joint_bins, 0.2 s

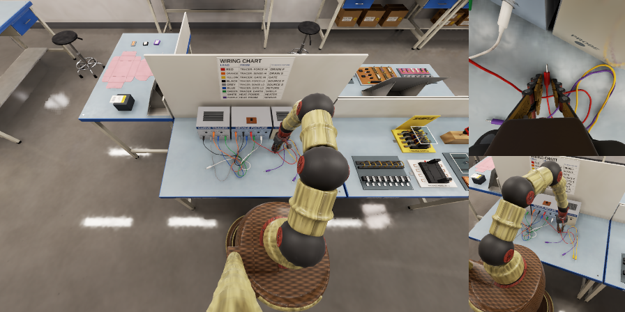R joints 11 49 39 68 1 24 -40, 630 -116 20, 1 1 -100, 47 -88 0, 21. Torso joints 413. Base. Head 0 63. Camera 43 190 1084, 45 0 -90, 0 -100 0

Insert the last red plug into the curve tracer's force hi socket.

128 128 128 128 128 128 128 0 128 128 128 128 128 128
